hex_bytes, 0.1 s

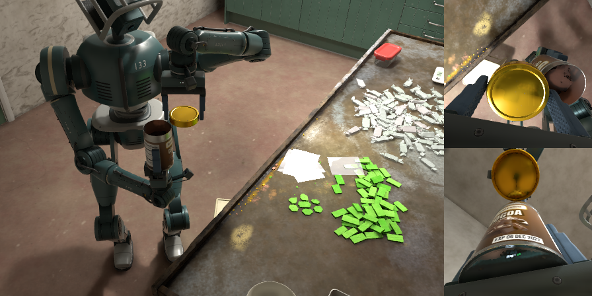R -166 755 945, -1 -100 1, -1 1 100, 76. L -89 666 959, -1 100 -10, -100 -1 -5, 84. Camera 1060, 1 63 78, 100 -2 0

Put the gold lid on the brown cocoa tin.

8008008008008008006607F787F80E7E08457FE534
